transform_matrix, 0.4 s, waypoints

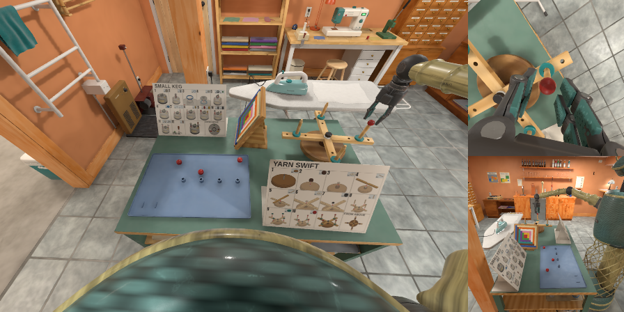R 847 -627 1037, 0 0 -100, -76 -65 0, 41. Base. Head 3 50. Camera 127 3 1565, 64 4 -77, 6 -100 0
matrix: 0.653 -0.757 0.001 0.847 -0.757 -0.653 -0.002 -0.627 0.002 0.001 -1.000 1.037; gripper: 0.041
base: 0.000 0.000 0.000
head: 0.057 0.875

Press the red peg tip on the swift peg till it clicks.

matrix: 0.653 -0.757 -0.001 0.843 -0.757 -0.653 -0.002 -0.628 0.001 0.001 -1.000 1.039
